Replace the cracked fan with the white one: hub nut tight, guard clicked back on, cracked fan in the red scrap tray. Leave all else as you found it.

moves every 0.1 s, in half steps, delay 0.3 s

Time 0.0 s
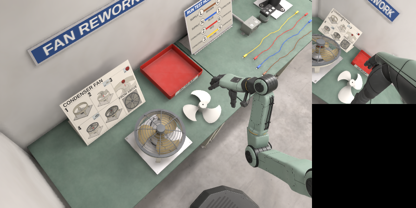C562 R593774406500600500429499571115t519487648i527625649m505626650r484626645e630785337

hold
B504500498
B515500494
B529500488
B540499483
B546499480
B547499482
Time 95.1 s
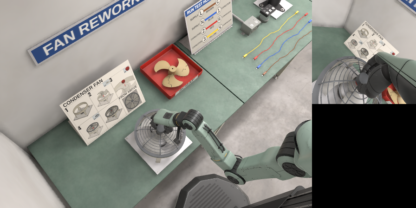C562 R521805375499600501416499554034t519530648i527583650m505583649r484577646e607797322

R501492499
hold
hold
Rt501518496i500489498m500495499
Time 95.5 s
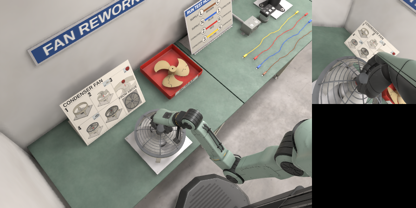C562 R521805375500600500416500554034t519530648i527583650m505583650r484577646e606797322

R501494499t500499500i500499500m500499500
Ri500501500m500501500r500501500
hold
Rt500500499i500500499m500501499r500502500
R500500500t500499500i500500499r500502500
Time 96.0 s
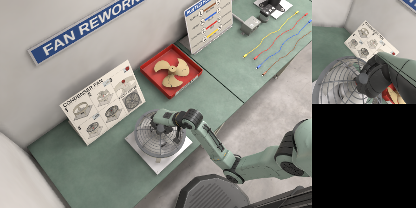C562 R521805375500600500416500554036t519529648i527584651m505583650r484577646e606797322

Rt500495500i500504500m500504500r500506500
Rt500491500i500508500m500508500r500511500
Rt500490500i500510500m500510500r500516500
Rt500490501i500509500m500511500r500514500
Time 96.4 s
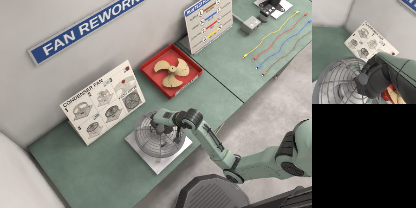C562 R521804375500600500416500554040t519527648i527586650m505585650r484578646e606797322

Rt500490501i500509500m500511500r500514499
Rt500490500i500510500m501511500r500512499
Rt500490500i500509500m501510500r500511500
Rm500505500
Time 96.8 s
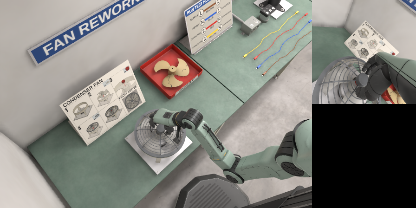C562 R521804375500600500416500554060t519517648i527596650m505596650r484594646e606797322

hold
hold
hold
hold
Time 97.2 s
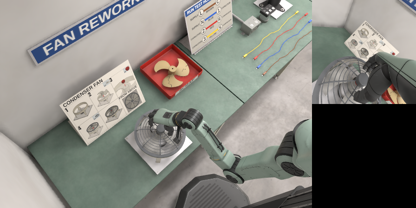C562 R521804375500600500416500554082t519506649i527607650m505608650r484607646e606797322

R500502500
hold
R500494500
R500478500
R500458500
R500442500
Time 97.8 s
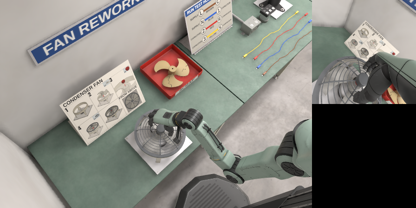C562 R521805375500600500416500554086t519503649i527608650m505608650r484609646e606797322

R500434500
R500434500
R500444500
R500460500
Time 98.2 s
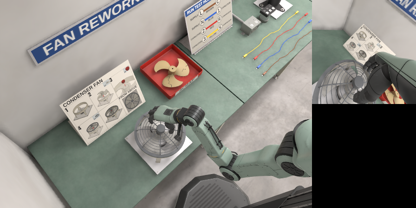C562 R521796375500600500416500554086t519504649i527608650m505608650r484609646e602796325

R500476500
hold
hold
hold
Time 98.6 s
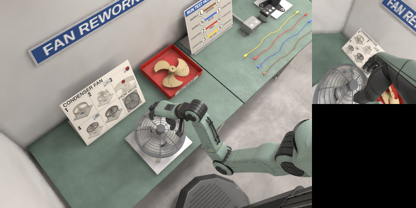C562 R521784375500600500416500554086t519504649i527608650m505608650r484609646e594793331

hold
hold
hold
hold
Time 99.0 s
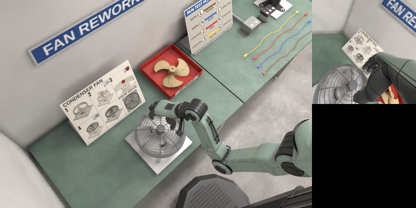C562 R521783375500600500416500554086t519504649i527608650m505608650r484609646e593792332

hold
hold
hold
hold
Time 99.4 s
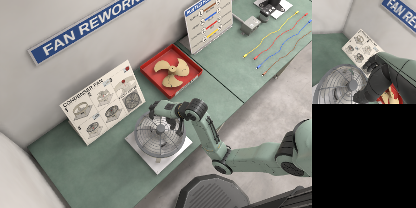C562 R521783375500600500416500554086t519504649i527608650m505608650r484609646e593792332

done
